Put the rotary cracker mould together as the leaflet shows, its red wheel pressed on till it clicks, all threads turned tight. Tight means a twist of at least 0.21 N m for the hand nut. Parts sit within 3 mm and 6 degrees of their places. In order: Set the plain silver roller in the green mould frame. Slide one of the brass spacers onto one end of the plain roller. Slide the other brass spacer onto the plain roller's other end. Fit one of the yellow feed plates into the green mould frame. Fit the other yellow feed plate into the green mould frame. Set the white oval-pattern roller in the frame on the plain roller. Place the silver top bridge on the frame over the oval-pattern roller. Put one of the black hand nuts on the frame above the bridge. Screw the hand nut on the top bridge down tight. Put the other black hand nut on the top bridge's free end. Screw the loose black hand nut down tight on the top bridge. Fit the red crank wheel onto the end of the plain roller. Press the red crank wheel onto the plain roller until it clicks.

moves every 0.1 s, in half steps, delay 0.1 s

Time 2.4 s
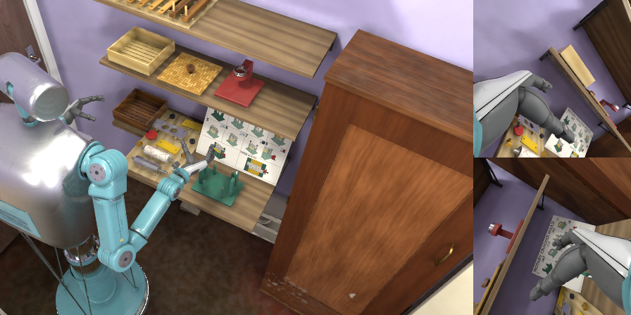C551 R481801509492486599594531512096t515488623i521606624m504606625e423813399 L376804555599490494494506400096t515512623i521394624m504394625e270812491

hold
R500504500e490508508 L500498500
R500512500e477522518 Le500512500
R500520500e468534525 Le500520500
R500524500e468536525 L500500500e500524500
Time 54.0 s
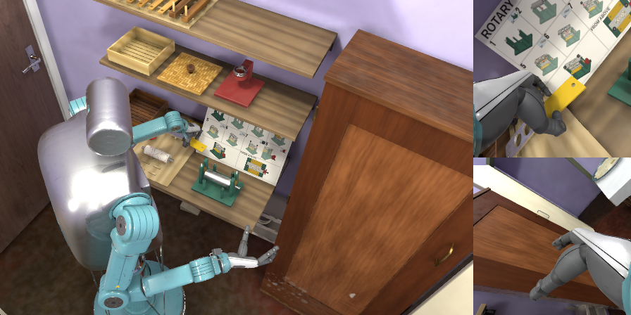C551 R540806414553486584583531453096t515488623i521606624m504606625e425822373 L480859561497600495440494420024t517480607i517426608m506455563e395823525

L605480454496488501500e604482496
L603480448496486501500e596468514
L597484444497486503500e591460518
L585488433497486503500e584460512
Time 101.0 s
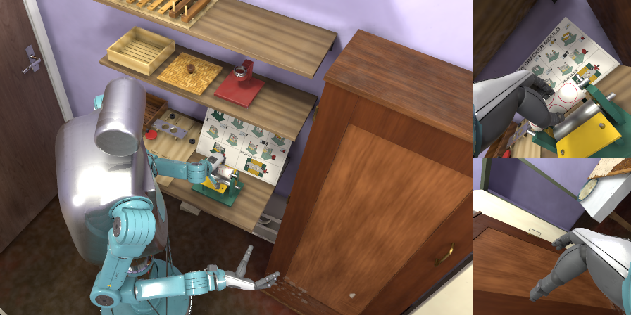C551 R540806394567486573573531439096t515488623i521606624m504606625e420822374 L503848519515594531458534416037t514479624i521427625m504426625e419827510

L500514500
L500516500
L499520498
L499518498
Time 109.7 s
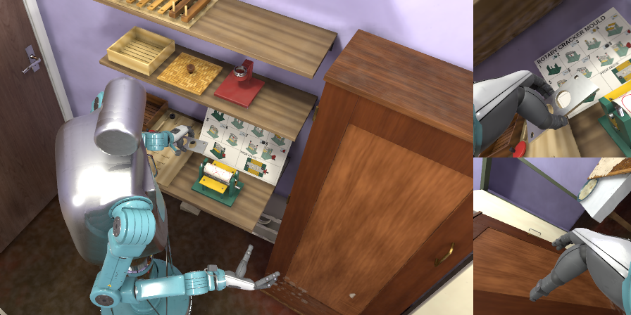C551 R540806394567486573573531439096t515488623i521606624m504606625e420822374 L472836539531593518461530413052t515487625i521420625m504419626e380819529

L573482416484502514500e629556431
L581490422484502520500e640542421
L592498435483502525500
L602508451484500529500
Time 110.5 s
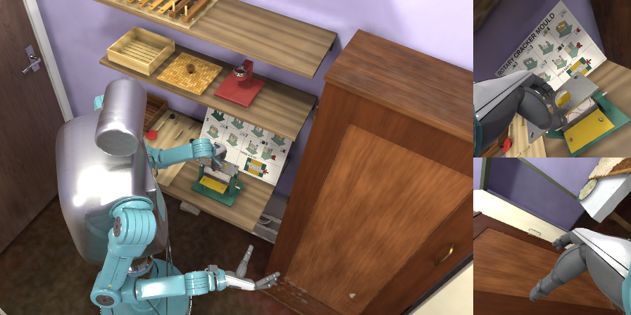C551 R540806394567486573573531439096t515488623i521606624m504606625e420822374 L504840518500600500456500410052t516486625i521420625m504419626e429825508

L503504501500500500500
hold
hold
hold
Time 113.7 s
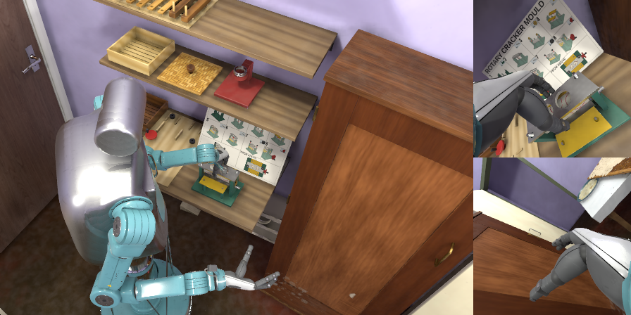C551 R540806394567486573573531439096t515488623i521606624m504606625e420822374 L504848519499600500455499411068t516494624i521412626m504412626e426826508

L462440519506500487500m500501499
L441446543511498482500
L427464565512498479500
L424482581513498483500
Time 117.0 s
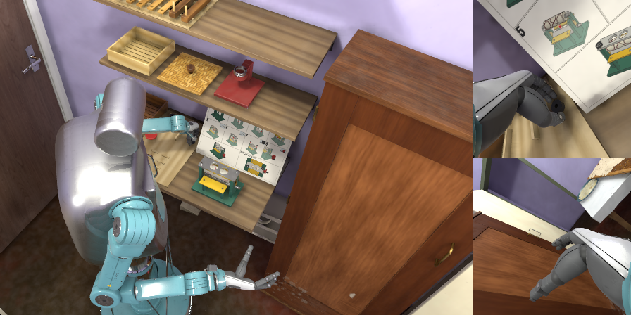C551 R540806394567486573573531439096t515488623i521606624m504606625e420822374 L471878583500600500459500409038t515480625i521427625m504427625e391817541

L500502500
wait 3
Lt500494500i500504500m500505500
hold
Lt500494500i500504500m500505500
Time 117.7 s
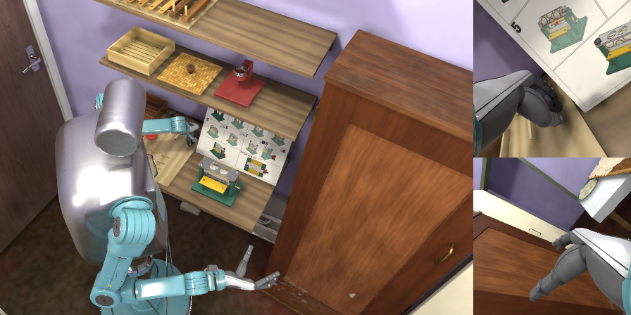C551 R540806394567486573573531439096t515488623i521606624m504606625e420822374 L471878583500600500459500409032t515476625i521429625m504430625e391817540

Lt500495500i500504500m500505500
Lt500495500i500504500m500505500
Lt500495500i500504500m500505500
Lt500500499i500504500m500501500
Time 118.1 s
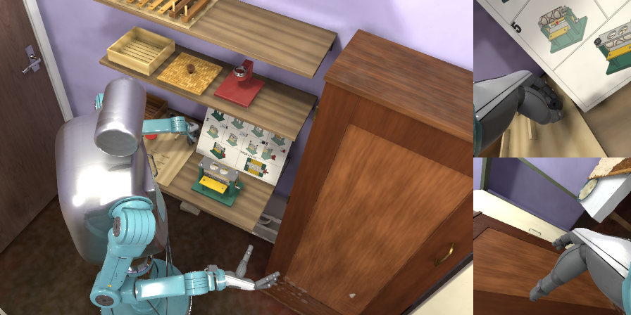C551 R540806394567486573573531439096t515488623i521606624m504606625e420822374 L471878583500600500459500409024t515472625i521433625m504434625e391817540

Lt500494498i500502499m500501499
Lt501488496i500505498m500503498
Lt501483495i499508497m500505498
L499480498502500499500
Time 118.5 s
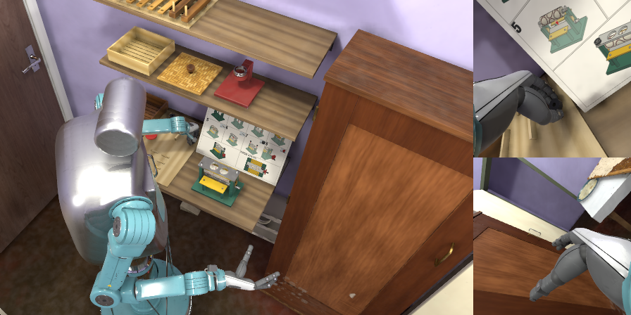C551 R540806394567486573573531439096t515488623i521606624m504606625e420822374 L471878583500600500459500409021t515470624i521434625m504435625e391817540

L499442492505500496500t501486496
L499412479509500490500m500506498e470488504
L500402462514502487500e465492497
L507404445514502487500e474500486
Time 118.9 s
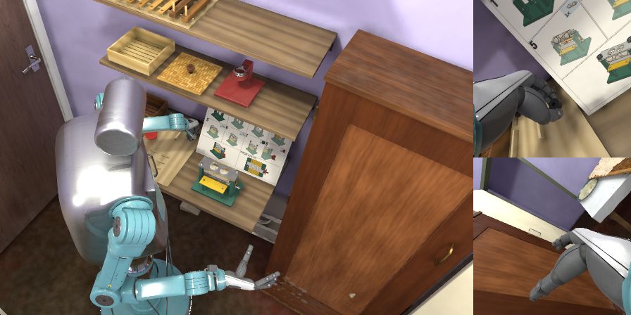C551 R540806394567486573573531439096t515488623i521606624m504606625e420822374 L471862579506600507459509409021t515470624i521434625m504435625e385816541

L516410434513502487500e493508479
L527418425511502488500e513516477
L536430420509502489500e532524475
L546440417505502490500e551528470
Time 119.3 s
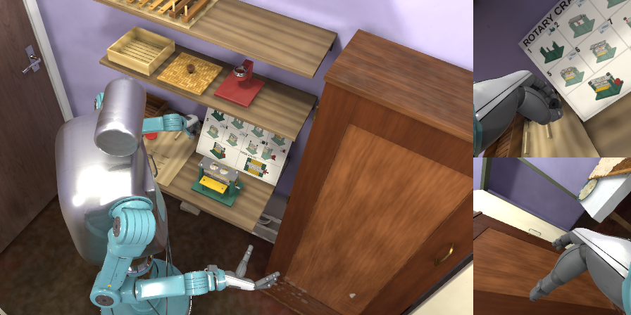C551 R540806394567486573573531439096t515488623i521606624m504606625e420822374 L475846566514598514459519411021t515470624i521434625m504435625e387819536

L551450413502502493500e567530467
L557462411501502497500e580530462
L562470409502502499500e589526457
L567478412e591520452
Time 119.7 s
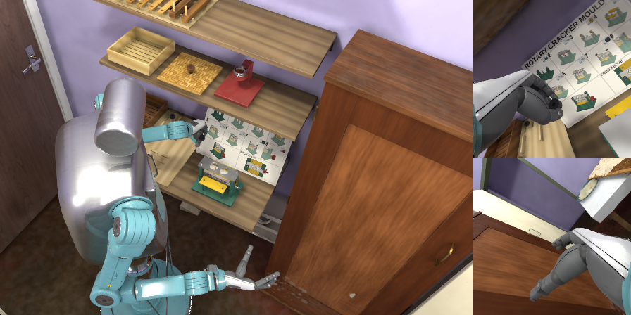C551 R540806394567486573573531439096t515488623i521606624m504606625e420822374 L486837548518597517459523412021t515470624i521434625m504435625e403825528

L572484412500502500500e593512450
L574492414499502504500
L577496417500504506500
L582502419502504506500
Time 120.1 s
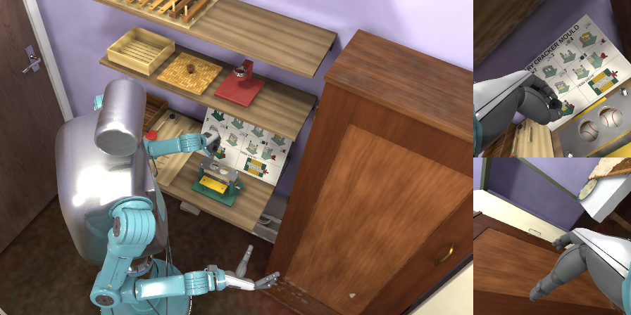C551 R540806394567486573573531439096t515488623i521606624m504606625e420822374 L502834530517597517457523412021t515470624i521434625m504435625e423826516

L587510426503502508500
L579518440501502508500e580474469
L564526459501502508500e564474495
L542526481e539482502
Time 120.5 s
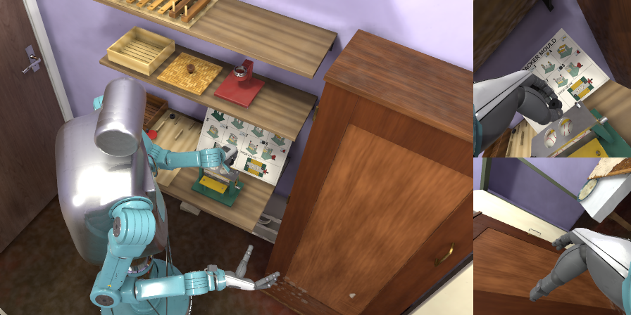C551 R540806393567486573573531439096t515488623i521606624m504606625e420822374 L520837515510598519454521414021t515470624i521434625m504435625e439821509

hold
L504504499t500486496
hold
hold
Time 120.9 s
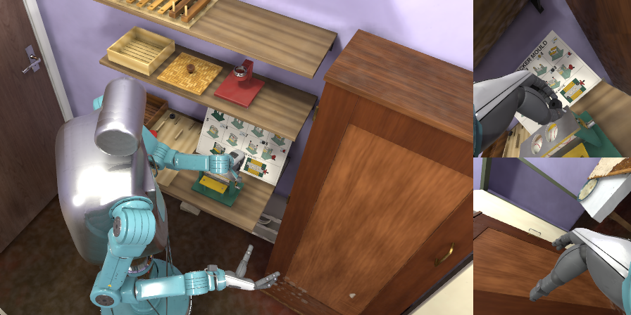C551 R540806394567486573573531439096t515488623i521606624m504606625e420822374 L522839514510598518454521414021t515470624i521434625m504435625e441820509

L498500501
hold
hold
hold
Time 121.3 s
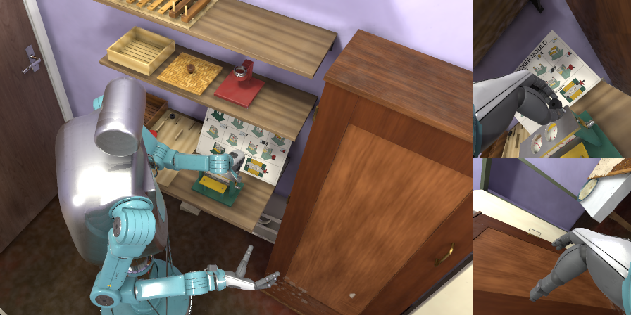C551 R540806394567486573573531439096t515488623i521606624m504606625e420822374 L522839514510598518454521414021t515470624i521434625m504435625e441820509

L501500496505500503500
L502502493510498503500e513494506
L502508493
L499516498503500501500e504496513
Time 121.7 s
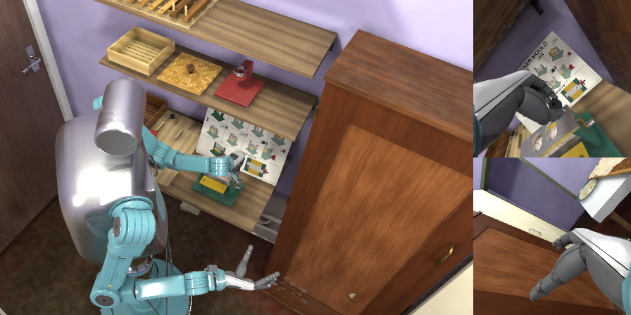C551 R540806393567486573573531439096t515488623i521606624m504606625e420822374 L522840513509597523454524414021t515470624i521434625m504435625e443820510

L500514500
L501510502
L501506502
L501502504
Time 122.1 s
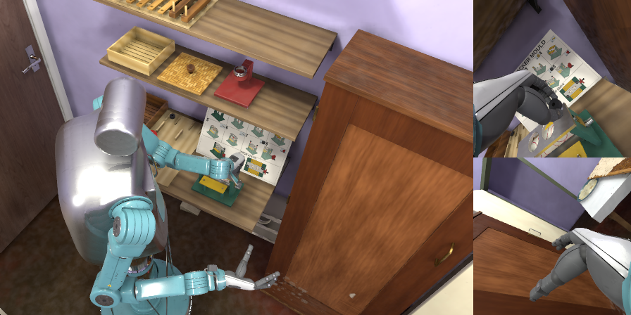C551 R540806393567486573573531439096t515488623i521606624m504606625e420822374 L522842513509597523454524414021t515470624i521434625m504435625e442820511

L501502504
L502504506496500501500
L504504505487500506500
L504502505477500512500
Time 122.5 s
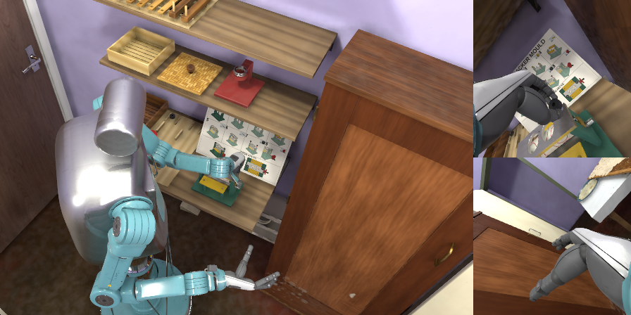C551 R540806394567486573573531439096t515488623i521606624m504606625e420822374 L523842514507598519454520414021t515470624i521434625m504435625e443819512

L504502505475500515500
L501504504479500511500
L501504502487500506500
L500504500t500487497
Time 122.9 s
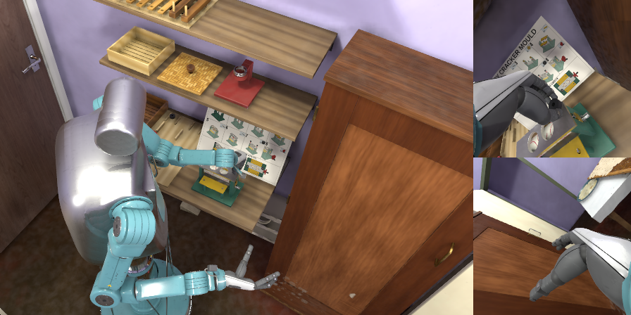C551 R540806394567486573573531439096t515488623i521606624m504606625e420822374 L523843514499600504453503412021t515470624i521434625m504434625e445818511

Lt500488497i500509498m501507497
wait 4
Lt500494499i500504499m500504499
Lt500501500i500501500m500501500
Li500499500m500499500
Lt500501500i500498500m500498500
Lt500502500i500498500m500498500
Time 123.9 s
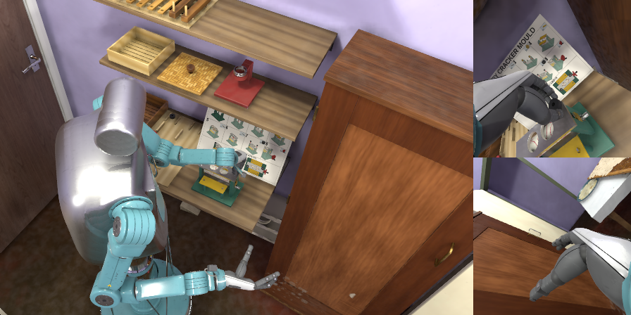C551 R540806394567486573573531439096t515488623i521606624m504606625e420822374 L523843514499600504453503412024t515471624i521432625m504432625e445818511

Lt500503500i500498500m500498500
Lt500503500i500497500m500497500
Li500498500
Lt500503500m500499500
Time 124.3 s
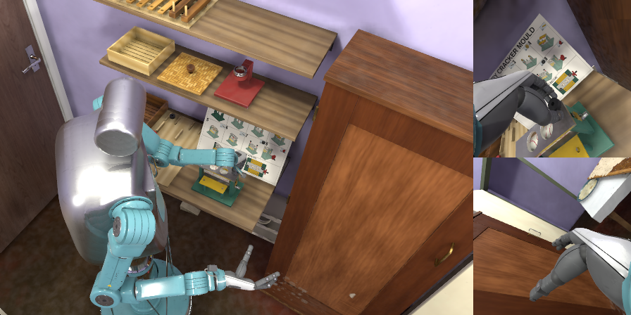C551 R540806394567486573573531439096t515488623i521606624m504606625e420822374 L523844514499600504453503412030t515474624i521429625m504429625e445818511

Li500501500
L504498505498500501500
L510496516495500497500
L506496525495500497500
L491498530t501501500i500499500
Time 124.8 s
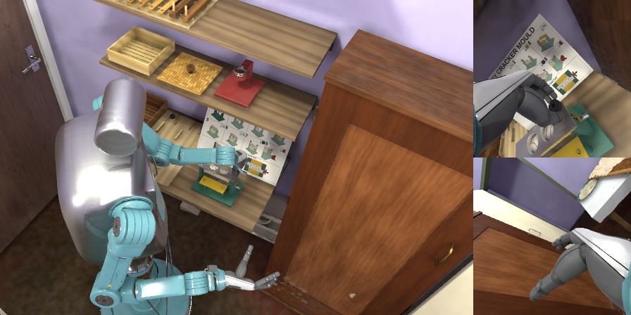C551 R540806393567486573573531439096t515488623i521606624m504606625e420822374 L524843516499600502453501412033t515478624i521430625m504429625e445818513

L487500536
L500500542t499494499
L524500540t499491499
L551500531t501488499
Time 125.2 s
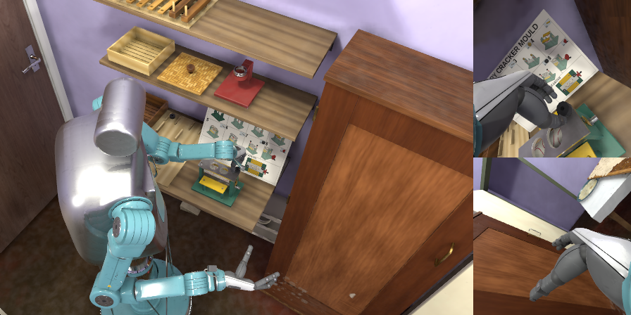C551 R540806393567486573573531439096t515488623i521606624m504606625e420822374 L523843523499600501453500412041t512485625i521429625m504429625e444818516

L556500498t505489500
L538500451t506494500e535482478
L501500441t502500500e512494492
L461498465t500503500e480512511
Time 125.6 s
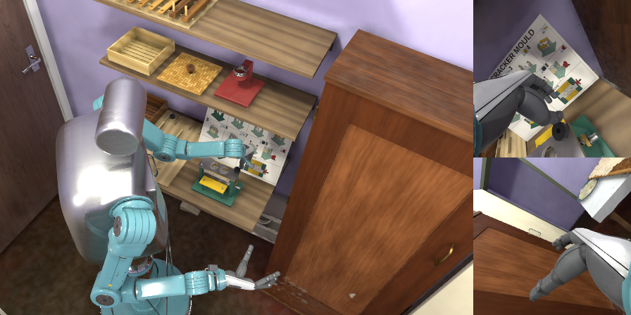C551 R541806393567486573573532439096t515488623i521606624m504606625e420822374 L532843519499600501453501412029t515473624i521429625m504429625e451814514

L447500499
L456502519498500501500t498504501
L474502536t494501500
L495504546t493496499
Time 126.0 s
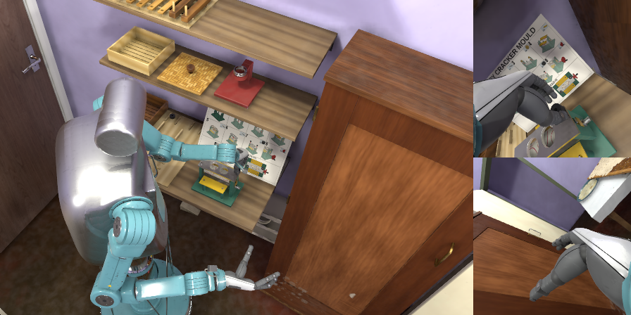C551 R540806393567486573573532439096t515488623i521606624m504606625e420822374 L523843518500600501453500412039t519483625i521429625m504429625e444818518

L524502545t494492499
L551500533t498489499
L557498500t503489499
L541500452t507493500
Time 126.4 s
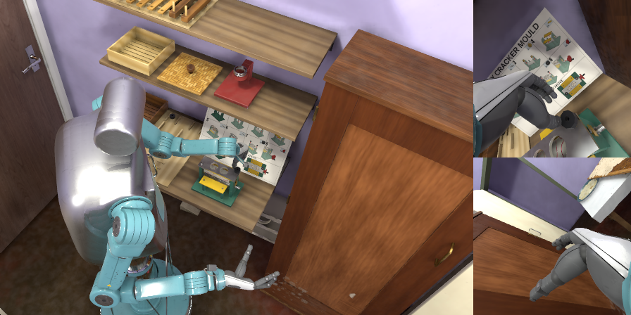C551 R540806394567486573573531439096t515488623i521606624m504606625e420822374 L528843526499600501453500412033t509477624i521429625m504429625e449814519

L503500440t505499500
L461500465t503502501
L447500499t501503500
L455502522t498504500e466516524
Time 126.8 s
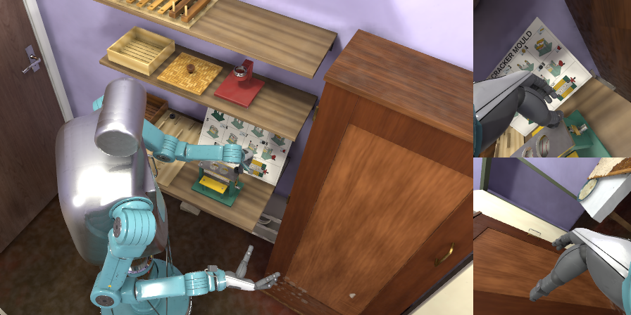C551 R540806393567486573573531439096t515488623i521606624m504606625e420822374 L526843516500600500452501412032t520476625i521429625m504429625e447817515

L474502536t494502500e479506530
L496502546t493497500
L524502545t495492499
L552500535t498489499
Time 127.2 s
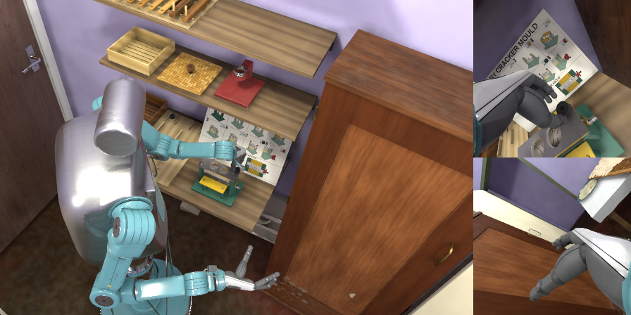C551 R540806393567486573573531439096t515488623i521606624m504606625e420822374 L523844522499600501453500412042t512486625i521429625m504429625e445817520

L557498500t504488499
L541500452t507492500
L504500442t505498500
L463498464t503502500
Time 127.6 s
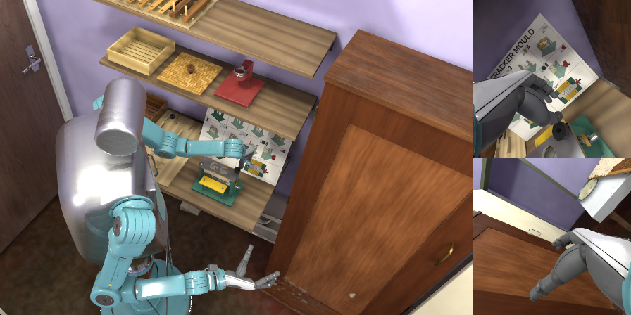C551 R541806394567486573573532439096t515488623i521606624m504606625e420822374 L532844519499600501453500412029t513473624i521429625m504429625e451814515

L447500499t501504500
L455502522t498505501
L474502536t493503501
L496502546t492497500
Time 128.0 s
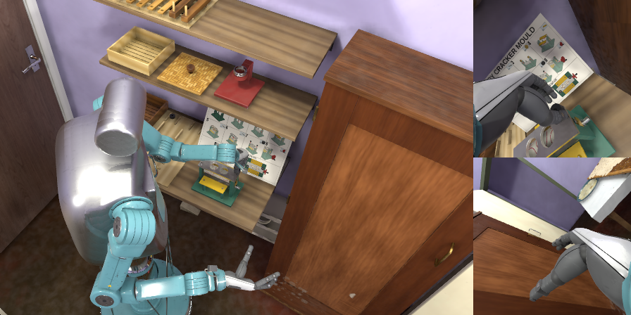C551 R540806393567486573573532439096t515488623i521606624m504606625e420822374 L523843518500600500453500412039t520482625i521429625m504429625e444818517

L524502545t494493499
L552502535t498489499e536476513
L558500502t504489499e545474495
L540500455t508492499e537482471
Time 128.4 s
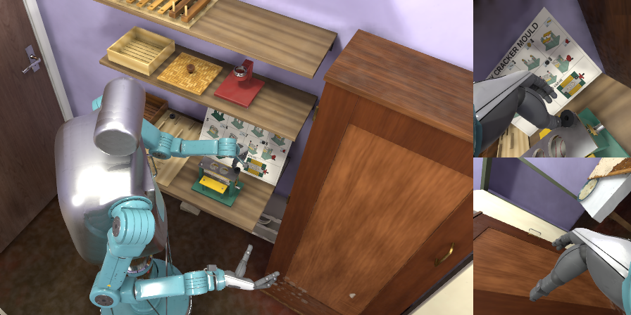C551 R540806394567486573573531439096t515488623i521606624m504606625e420822374 L528844526499600501453500412034t508478624i521429625m504429625e449814519

L504498442t506497499
L463498464t503501500
L446500497t501504501
L455502522t498505501
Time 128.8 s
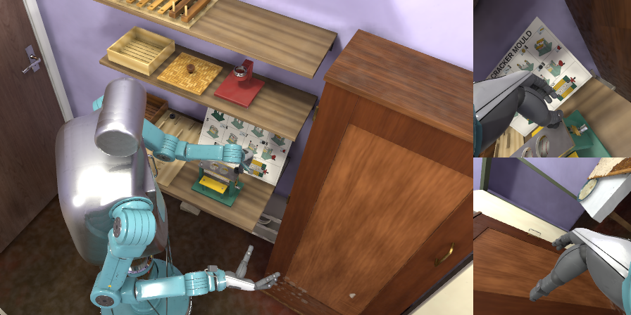C551 R540806393567486573573531439096t515488623i521606624m504606625e420822374 L527843516500600501453501412029t519473623i521429625m504429625e447817516

L473504539t493504501
L496504546t492498500
L524502545t493492499
L552500535t498489499
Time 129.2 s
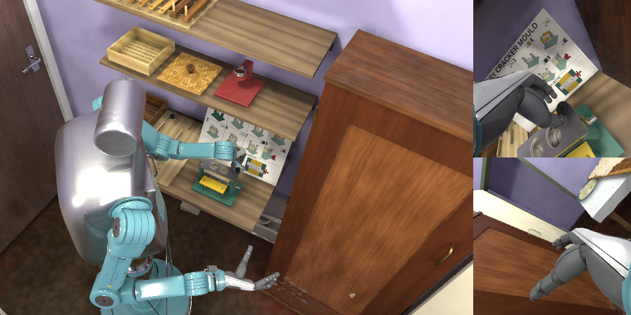C551 R540806393567486573573531439096t515488623i521606624m504606625e420822374 L523844522499600500453500412042t512486625i521429625m504429625e444817519

L558498502t503488499
L542500454t508492499
L503500440t505498500
L461498460t503502500e477518493
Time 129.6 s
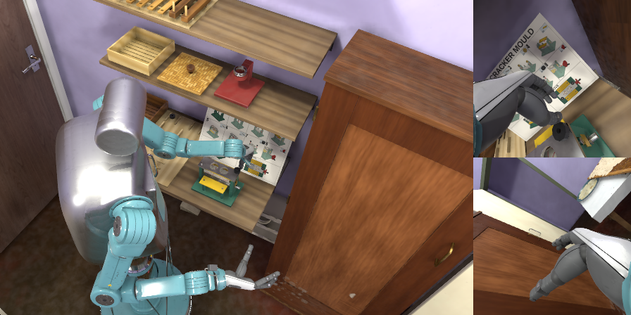C551 R541806393567486573573532439096t515488623i521606624m504606625e420822374 L531844518499600501453500412029t514473624i521429625m504429625e451814515

L445500493t501504501
L450502521
L470502537t495502500
L493502549t495498500
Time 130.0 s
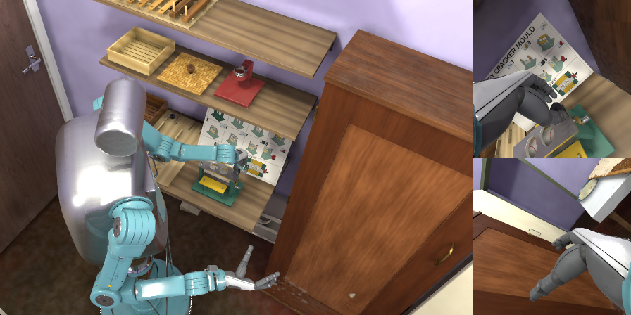C551 R540806393567486573573531439096t515488623i521606624m504606625e420822374 L522844519500600501453500412038t517482625i521429625m504429625e443818518

L522502547t496495499
L550500540t499494499
L559500505t502493499
L549498456t505494500
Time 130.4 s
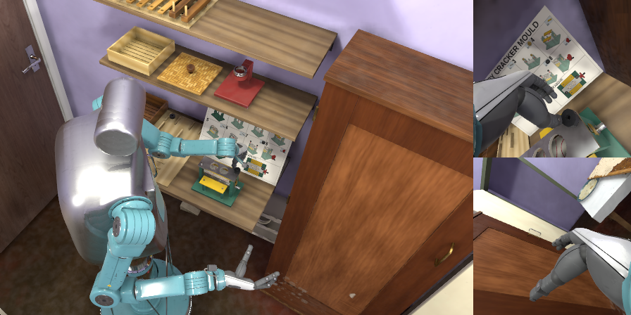C551 R540806394567486573573531439096t515488623i521606624m504606625e420822374 L527844526499600501453500412034t511478624i521429625m504429625e448815520

L510498437t503498500
L464500455t502501501
L444500490t501502500
L449502519t498504500e462518524
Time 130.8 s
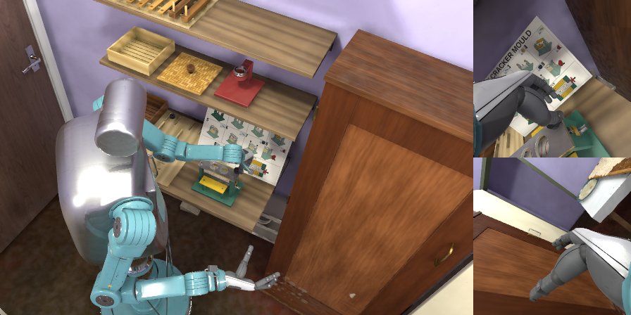C551 R540806393567486573573532439096t515488623i521606624m504606625e420822374 L527844516500600501453501412030t519474624i521429625m504429625e446817515

L469502538t495502500e475508532
L493502549t494498500
L522502547t496495500
L551500540t499493499
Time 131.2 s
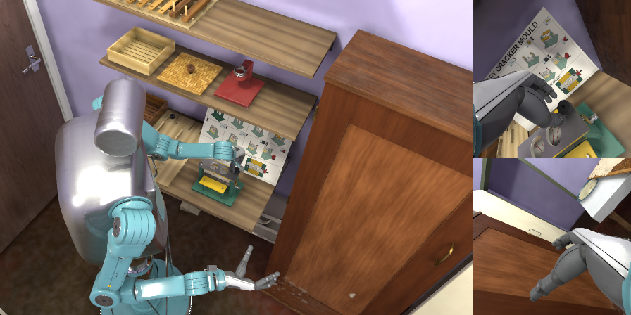C551 R540806394567486573573531439096t515488623i521606624m504606625e420822374 L522844523500600501453500412039t513482625i521429625m504429625e444817520

L558498504t502493499
L546498455t503496500
L524500441t502500500
L509500465t502502500
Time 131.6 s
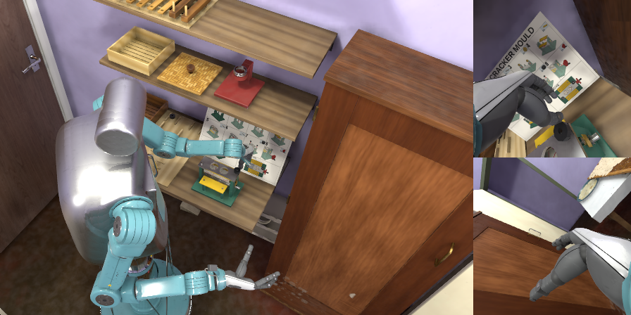C551 R541806394567486573573531439096t515488623i521606624m504606625e420822374 L532844520499600500453500412031t513475624i521429625m504429625e452813515

hold
L501500502
hold
L496500499
